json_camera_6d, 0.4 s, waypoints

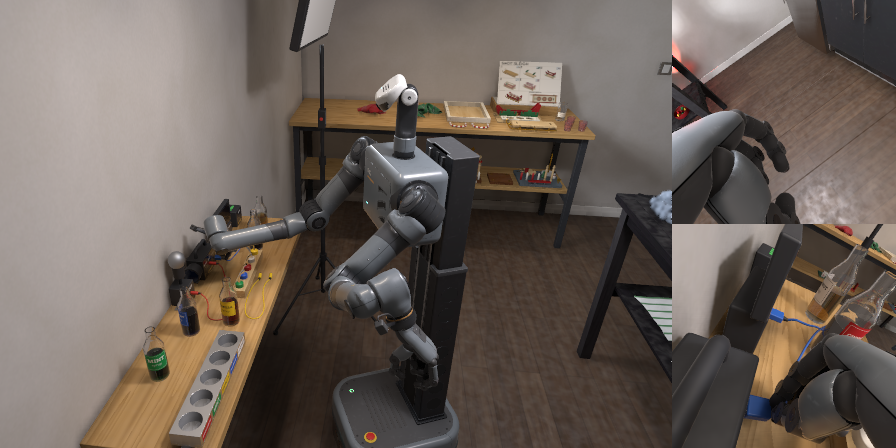R -429 121 1906, -19 83 52, 35 -44 83, 0, tips 17 46 122, 24 57 125, 6 51 124, -13 41 61. L 159 346 1094, -25 89 38, -95 -31 9, 10, tips 17 -28 108, 26 -65 109, 6 -44 75, -13 -41 67. Base. Camera 1084, 1 -87 -49
{"right": {"position": [-0.429, 0.121, 1.906], "rotation": [-0.916, -0.341, 0.210, 0.352, -0.438, 0.827], "gripper": 0.000, "thumb": [0.017, 0.046, 0.122], "index": [0.024, 0.057, 0.125], "middle": [0.006, 0.051, 0.124], "ring": [-0.013, 0.041, 0.061]}, "left": {"position": [0.159, 0.346, 1.094], "rotation": [-0.201, 0.332, -0.922, -0.946, -0.310, 0.094], "gripper": 0.010, "thumb": [0.017, -0.028, 0.108], "index": [0.026, -0.065, 0.109], "middle": [0.006, -0.044, 0.075], "ring": [-0.013, -0.041, 0.067]}, "base": [0.000, 0.000, 0.000]}

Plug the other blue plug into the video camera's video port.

{"right": {"position": [-0.444, 0.120, 1.906], "rotation": [-0.917, -0.347, 0.195, 0.341, -0.433, 0.835], "gripper": 0.000, "thumb": [0.019, 0.060, 0.115], "index": [0.023, 0.044, 0.120], "middle": [0.006, 0.041, 0.119], "ring": [-0.013, 0.041, 0.060]}, "left": {"position": [0.160, 0.346, 1.094], "rotation": [-0.201, 0.332, -0.922, -0.946, -0.311, 0.094], "gripper": 0.010, "thumb": [0.017, -0.028, 0.108], "index": [0.026, -0.065, 0.109], "middle": [0.006, -0.044, 0.074], "ring": [-0.013, -0.041, 0.067]}, "base": [0.000, 0.000, 0.000]}
